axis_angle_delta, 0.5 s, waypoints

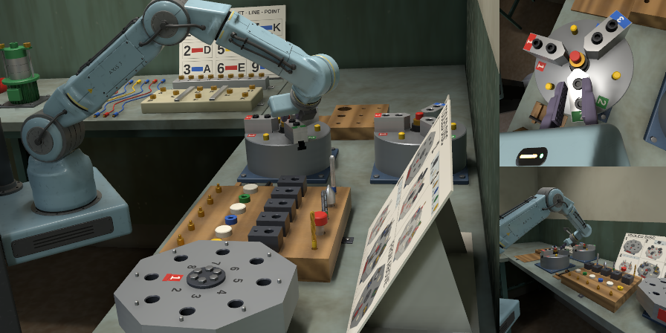R 587 -206 146, 13 76 -64, 99 -16 1, 24. Base. Camera -163 -1643 622, 37 86 -35, 90 -42 -9

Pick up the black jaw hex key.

position: -3.4 -2.7 1.6; rotation: -0.66 -0.20 0.73 14.0; gripper: 2.0
base: 0.0 0.0 0.0
